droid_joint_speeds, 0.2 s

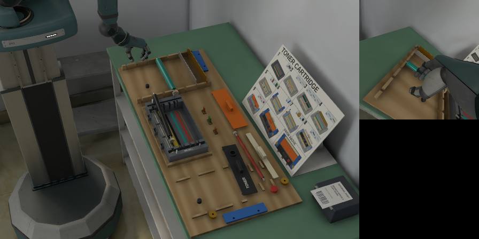R joints -96 65 120 -42 10, -6 443 110, -10 0 -99, 3 100 0, 29, tips 15 25 124, 24 68 125, 7 69 125. Torso joints 921. Base. Camera 1597 23 1386, -66 25 -71, 36 93 0

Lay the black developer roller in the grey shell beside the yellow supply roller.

[0.04, 0.00, 0.00, -0.01, -0.02, 0.70, 0.000, 0.000, 0.000, 0.000, 0.000, 0.000, 0.000, 0.000, 0.000, 0.000, 0.061, 0.000, 0.00]
